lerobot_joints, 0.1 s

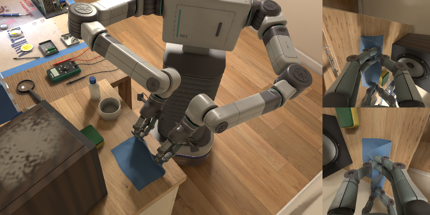R joints 112 36 -102 98 -112 89 102, 618 -181 74, 40 -32 -86, -66 55 -52, 0, tips 0 -7 146, 12 2 148, -12 3 147. L joints 89 20 -80 76 -111 49 12, 705 -92 72, 50 -50 -71, 50 -50 71, 0, tips 0 7 147, 12 -4 148, -12 -4 148. Torso joints 206. Camera 1159 -74 914, -63 -4 -78, -14 99 6
{"right_j1.pos": 111.8, "right_j2.pos": 36.5, "right_j3.pos": -102.3, "right_j4.pos": 97.8, "right_j5.pos": -112.3, "right_j6.pos": 88.6, "right_j7.pos": 101.7, "right_grip.pos": 0, "right_thumb_x.pos": 0.0, "right_thumb_y.pos": -7.3, "right_thumb_z.pos": 146.4, "right_index_x.pos": 11.5, "right_index_y.pos": 2.4, "right_index_z.pos": 147.5, "right_middle_x.pos": -11.5, "right_middle_y.pos": 2.6, "right_middle_z.pos": 147.3, "left_j1.pos": 88.7, "left_j2.pos": 20.5, "left_j3.pos": -79.7, "left_j4.pos": 76.0, "left_j5.pos": -110.7, "left_j6.pos": 49.0, "left_j7.pos": 12.4, "left_grip.pos": 0, "left_thumb_x.pos": 0.0, "left_thumb_y.pos": 6.5, "left_thumb_z.pos": 146.5, "left_index_x.pos": 11.5, "left_index_y.pos": -3.8, "left_index_z.pos": 147.9, "left_middle_x.pos": -11.5, "left_middle_y.pos": -4.0, "left_middle_z.pos": 148.0, "t1.pos": 205.7}

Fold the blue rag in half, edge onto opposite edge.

{"right_j1.pos": 109.5, "right_j2.pos": 38.2, "right_j3.pos": -100.4, "right_j4.pos": 89.5, "right_j5.pos": -106.8, "right_j6.pos": 86.5, "right_j7.pos": 94.7, "right_grip.pos": 0, "right_thumb_x.pos": 0.0, "right_thumb_y.pos": 4.7, "right_thumb_z.pos": 140.8, "right_index_x.pos": 11.5, "right_index_y.pos": -6.4, "right_index_z.pos": 143.0, "right_middle_x.pos": -11.5, "right_middle_y.pos": -6.2, "right_middle_z.pos": 142.9, "left_j1.pos": 88.3, "left_j2.pos": 14.8, "left_j3.pos": -79.3, "left_j4.pos": 67.5, "left_j5.pos": -109.8, "left_j6.pos": 47.6, "left_j7.pos": 8.8, "left_grip.pos": 0, "left_thumb_x.pos": 0.0, "left_thumb_y.pos": -5.8, "left_thumb_z.pos": 141.1, "left_index_x.pos": 11.5, "left_index_y.pos": 6.2, "left_index_z.pos": 143.3, "left_middle_x.pos": -11.5, "left_middle_y.pos": 6.4, "left_middle_z.pos": 143.4, "t1.pos": 205.6}
